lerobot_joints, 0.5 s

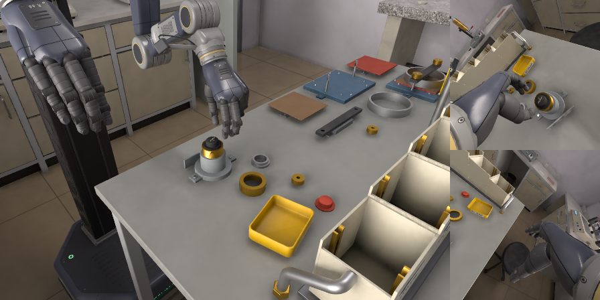R joints 46 67 -72 118 43 -97 55, 468 -156 284, 0 0 -100, 100 0 0, 96, tips 15 -12 123, 21 106 124, 4 106 125, -13 107 122, -28 104 102. L joints -16 6 8 109 4 -78 -7, 460 126 118, 0 0 -100, -97 26 0, 41, tips 15 -18 124, 24 -75 125, 6 -75 125, -10 -40 66, -21 -39 59. Torso joints 679. Base. Camera 911 -304 506, -58 56 -59, 70 71 -1
{"right_j1.pos": 46.1, "right_j2.pos": 66.9, "right_j3.pos": -71.6, "right_j4.pos": 117.9, "right_j5.pos": 43.1, "right_j6.pos": -97.0, "right_j7.pos": 54.9, "right_grip.pos": 100, "right_thumb_x.pos": 14.9, "right_thumb_y.pos": -12.0, "right_thumb_z.pos": 123.1, "right_index_x.pos": 21.1, "right_index_y.pos": 105.6, "right_index_z.pos": 124.2, "right_middle_x.pos": 3.9, "right_middle_y.pos": 106.3, "right_middle_z.pos": 125.3, "right_ring_x.pos": -12.6, "right_ring_y.pos": 106.7, "right_ring_z.pos": 121.6, "right_little_x.pos": -28.2, "right_little_y.pos": 104.4, "right_little_z.pos": 102.2, "left_j1.pos": -16.1, "left_j2.pos": 6.1, "left_j3.pos": 8.3, "left_j4.pos": 109.3, "left_j5.pos": 3.5, "left_j6.pos": -78.3, "left_j7.pos": -6.8, "left_grip.pos": 43, "left_thumb_x.pos": 15.0, "left_thumb_y.pos": -18.4, "left_thumb_z.pos": 124.4, "left_index_x.pos": 23.6, "left_index_y.pos": -75.0, "left_index_z.pos": 125.4, "left_middle_x.pos": 6.5, "left_middle_y.pos": -74.7, "left_middle_z.pos": 125.5, "left_ring_x.pos": -9.8, "left_ring_y.pos": -40.1, "left_ring_z.pos": 65.8, "left_little_x.pos": -21.1, "left_little_y.pos": -39.4, "left_little_z.pos": 59.1, "t1.pos": 679.4, "forward.pos": 0.0, "left.pos": 0.0, "turn_left.pos": 0.0}

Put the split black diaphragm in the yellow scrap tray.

{"right_j1.pos": 46.2, "right_j2.pos": 66.9, "right_j3.pos": -71.6, "right_j4.pos": 117.9, "right_j5.pos": 43.1, "right_j6.pos": -96.9, "right_j7.pos": 54.8, "right_grip.pos": 100, "right_thumb_x.pos": 14.9, "right_thumb_y.pos": -12.0, "right_thumb_z.pos": 123.1, "right_index_x.pos": 21.1, "right_index_y.pos": 105.6, "right_index_z.pos": 124.3, "right_middle_x.pos": 3.9, "right_middle_y.pos": 106.3, "right_middle_z.pos": 125.3, "right_ring_x.pos": -12.6, "right_ring_y.pos": 106.7, "right_ring_z.pos": 121.6, "right_little_x.pos": -28.2, "right_little_y.pos": 104.3, "right_little_z.pos": 102.2, "left_j1.pos": -18.6, "left_j2.pos": 1.7, "left_j3.pos": 6.1, "left_j4.pos": 107.5, "left_j5.pos": 1.6, "left_j6.pos": -72.1, "left_j7.pos": -2.9, "left_grip.pos": 34, "left_thumb_x.pos": 15.0, "left_thumb_y.pos": -23.4, "left_thumb_z.pos": 124.4, "left_index_x.pos": 23.6, "left_index_y.pos": -70.0, "left_index_z.pos": 125.4, "left_middle_x.pos": 6.5, "left_middle_y.pos": -69.7, "left_middle_z.pos": 125.5, "left_ring_x.pos": -9.8, "left_ring_y.pos": -39.8, "left_ring_z.pos": 65.7, "left_little_x.pos": -21.2, "left_little_y.pos": -38.6, "left_little_z.pos": 59.8, "t1.pos": 679.5, "forward.pos": -0.1, "left.pos": 0.0, "turn_left.pos": 0.0}
